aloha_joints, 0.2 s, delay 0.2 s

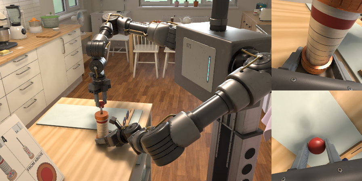R joints 106 54 -122 117 -69 0 34, 444 -375 91, 0 0 -100, -89 -45 0, 38. L joints 67 4 -121 92 17 -35 -103, 490 -176 17, 46 -78 -42, -86 -51 0, 65. Torso joints 785. Base. Camera 705 816 696, -33 -85 -41, -93 37 -2
[1.167, 0.070, -2.105, 1.612, 0.294, -0.605, -1.802, 0.59, 1.843, 0.937, -2.123, 2.044, -1.205, -0.007, 0.594, 0.35, 0.785, 0.000, 0.000, 0.000]

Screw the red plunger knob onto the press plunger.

[1.168, 0.072, -2.105, 1.617, 0.296, -0.607, -1.804, 0.50, 1.914, 0.818, -2.112, 2.071, -1.211, 0.067, 0.070, 0.30, 0.784, 0.000, 0.000, 0.000]
